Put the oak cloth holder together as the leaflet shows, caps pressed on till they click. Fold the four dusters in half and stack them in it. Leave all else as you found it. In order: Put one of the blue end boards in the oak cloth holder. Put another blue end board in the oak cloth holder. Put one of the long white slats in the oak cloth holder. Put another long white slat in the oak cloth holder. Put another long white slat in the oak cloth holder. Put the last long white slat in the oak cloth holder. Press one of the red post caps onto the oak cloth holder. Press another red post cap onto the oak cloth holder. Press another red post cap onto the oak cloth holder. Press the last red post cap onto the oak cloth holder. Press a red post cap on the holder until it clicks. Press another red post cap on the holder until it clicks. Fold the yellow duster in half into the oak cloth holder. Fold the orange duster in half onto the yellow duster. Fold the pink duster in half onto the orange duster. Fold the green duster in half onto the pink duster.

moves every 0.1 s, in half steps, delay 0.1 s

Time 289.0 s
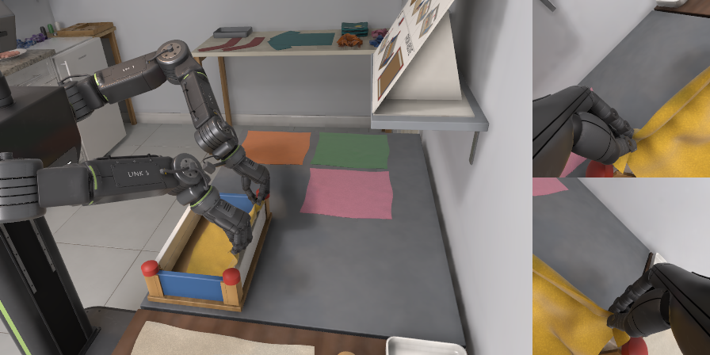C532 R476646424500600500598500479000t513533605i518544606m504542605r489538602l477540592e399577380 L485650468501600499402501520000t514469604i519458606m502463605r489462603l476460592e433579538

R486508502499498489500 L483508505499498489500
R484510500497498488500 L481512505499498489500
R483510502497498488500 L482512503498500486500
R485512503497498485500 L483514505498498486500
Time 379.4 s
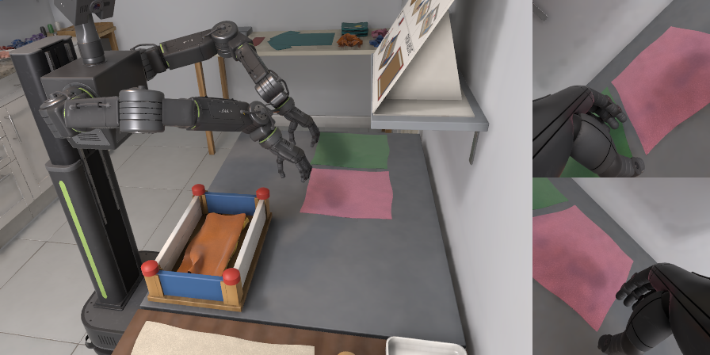C532 R509651498501600500598499480045t512510604i518568605m503569605r490568603l477571591e428583460 L519651546501600499402501520046t512490604i518432605m503432605r490431602l477430592e461584614

R536534493 L536532493
R531528494 L531528494
R521520496 L522520495
R515514497 L515512497
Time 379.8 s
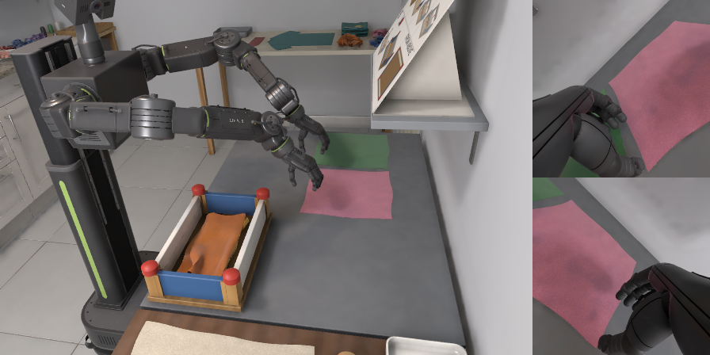C532 R518658497501600500598499480045t512510604i518568605m503569605r490568603l477571591e432589465 L527658544501600499402501520046t512490604i518432605m503432605r490431602l477430592e462590608

L506506499
L500502500
hold
hold
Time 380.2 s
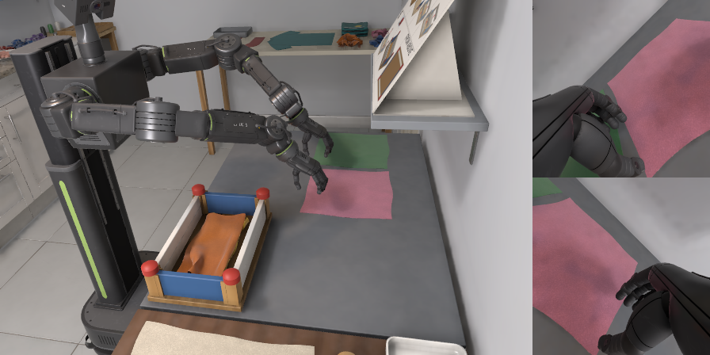C532 R520660496501600500598499480045t512510604i518568605m503569605r490568603l477571591e433591466 L530660544502600499402502520046t512490604i518432605m503432605r490431602l477430592e462592607

R497508500 L497508500
R497520500 L497518500
R497534500498500499500 L497534500e501516486
R497544500 L497544500
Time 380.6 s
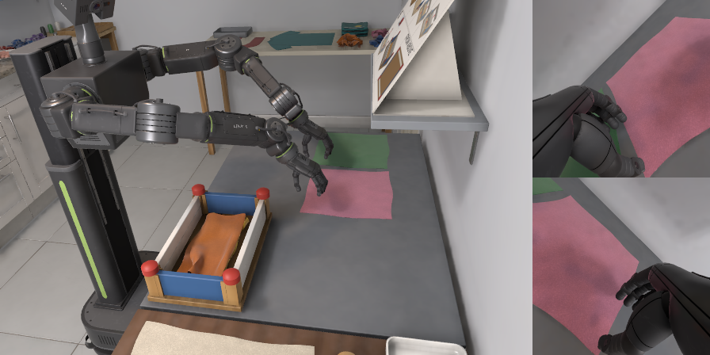C532 R520662496502600500598498480045t512510604i518568605m503569605r490568603l477571591e433592466 L530662544502600499402502520046t512490604i518432605m503432605r490431602l477430592e462593606

R494548501500502497500e508528512 L496550499
R494548501e507524513 L496548499
R496536502 L496534499
R497524500 L496522502
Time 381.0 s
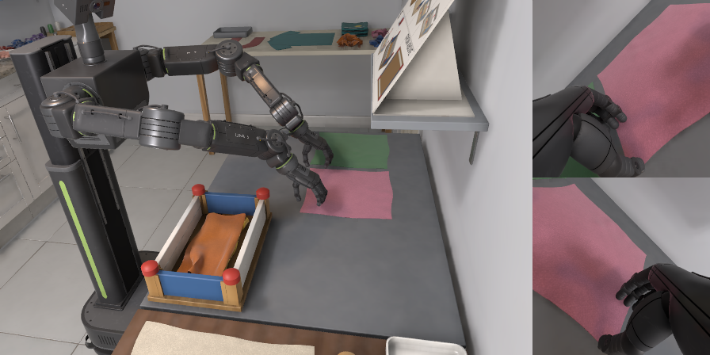C532 R520670496503600500598497479045t512510604i518568605m503569605r490568603l477571591e434596468 L530670543502600499402502520046t512490604i518432605m503432605r490431602l477430592e462596604

R497512500 L496512502
R497510500 L496512502
R497508500 L497510500
R497508500 L497508500
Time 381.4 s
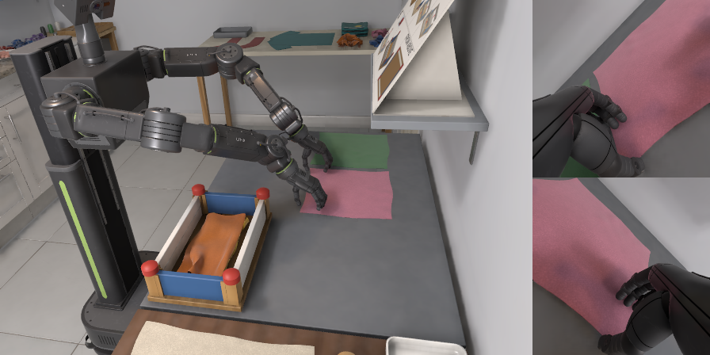C532 R519674496503600500598497479045t512510604i518568605m503569605r490568603l477571591e434598469 L529673543502600499402502520046t512490604i518432605m503432605r490431602l477430592e462599603

R497506500 L497504500
L497502500
hold
hold
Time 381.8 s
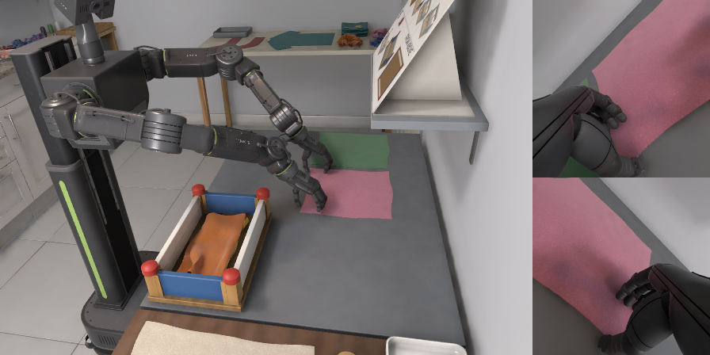C532 R519675496503600500598497479045t512510604i518568605m503569605r490568603l477571591e434599469 L529675543502600499402502520046t512490604i518432605m503432605r490431602l477430592e462600603

hold
R500502500t500506500i500495500m500495500r500495500l500494500 L500500500t500494500i500505500m500504500r500505500l500505500
R503502500499500502500 L503500500502500501500
R503502500i500495500m500495500r500495500l500494500 L504500498i500505500m500505500r500505500l500505500
R504502498i500495500m500495500r500494499l500494500 L506500499t500495500i500505500m500504500r500505500l500505500
R504502498i500494500m500495500r500494499l500494500 L503500500t500496500i500505500m500504500r500506500l500505500
